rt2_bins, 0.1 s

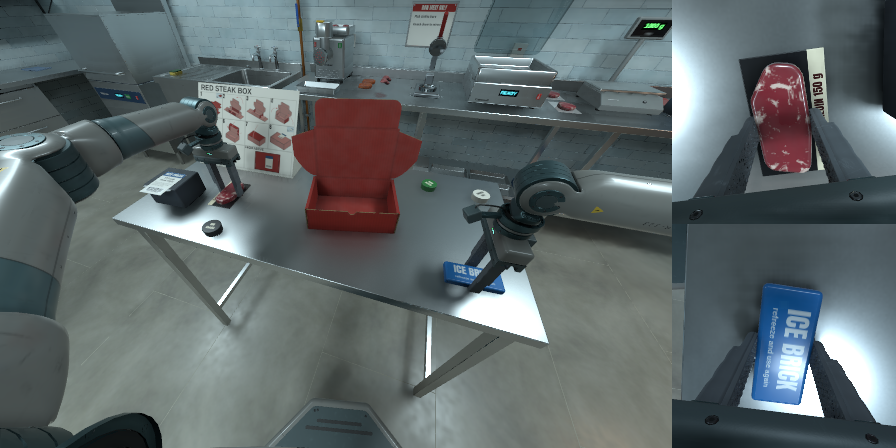R 456 -303 15, 0 0 -100, 98 -19 0, 57. L 744 420 16, 0 0 -100, 17 99 0, 56. Base. Head 4 45. Camera 137 6 488, 71 5 -71, 8 -100 0

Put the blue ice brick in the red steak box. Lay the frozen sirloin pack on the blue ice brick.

0 129 129 142 128 128 128 161 127 127 142 128 128 126 163 128 128 128 128 128
